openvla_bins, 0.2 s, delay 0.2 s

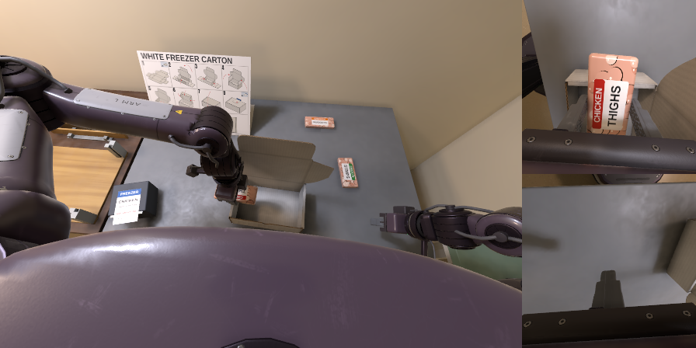R 347 146 597, -23 18 96, -97 -13 -21, 0. L -77 56 611, 5 41 91, 17 -90 40, 57. Base. Camera 701, 0 -45 -89

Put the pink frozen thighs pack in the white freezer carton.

128 128 128 128 128 128 0 156 136 136 124 123 129 114 128 128 128
